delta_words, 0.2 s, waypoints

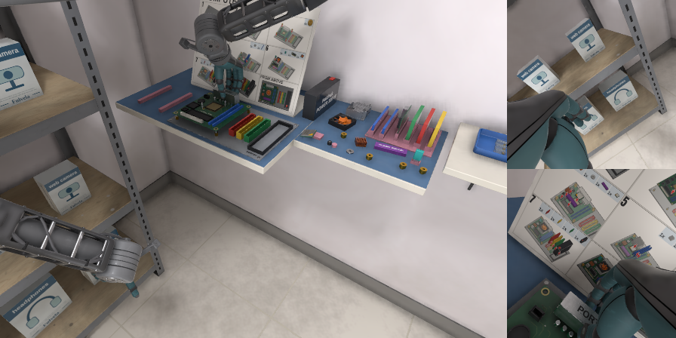R -83 432 890, -4 100 -3, 46 5 89, 17, tips 16 29 124, 22 62 125, 3 60 125, -12 58 122. L -342 732 425, 0 100 -1, 81 -1 -58, 96, tips 15 12 123, 21 -106 124, 4 -106 125, -13 -107 122. Camera 1364, 0 64 77, 100 0 0

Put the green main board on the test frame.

R down 4 away 1 tipaway 0 close 14t502551468i497469484m501484493r500492497 L right 0 tipaway 0
